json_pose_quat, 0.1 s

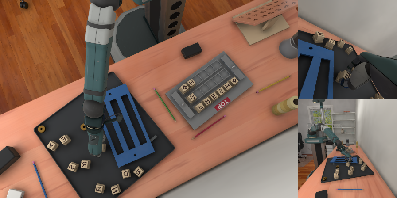R 504 623 788, 1 4 -100, 61 79 4, 13, tips 15 27 124, 15 66 125, 6 44 73. Base. Camera 357 768 1849, -10 -22 -97, -90 44 0
{"arm": {"position": [0.504, 0.623, 0.788], "rotation": [0.001, 0.322, 0.947, 0.020], "gripper": 0.013, "thumb": [0.015, 0.027, 0.124], "index": [0.015, 0.066, 0.125], "middle": [0.006, 0.044, 0.073]}, "base": [0.000, 0.000, 0.000]}

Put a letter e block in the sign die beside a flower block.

{"arm": {"position": [0.505, 0.623, 0.811], "rotation": [0.003, 0.322, 0.947, 0.019], "gripper": 0.010, "thumb": [0.016, 0.029, 0.124], "index": [0.015, 0.065, 0.125]}}
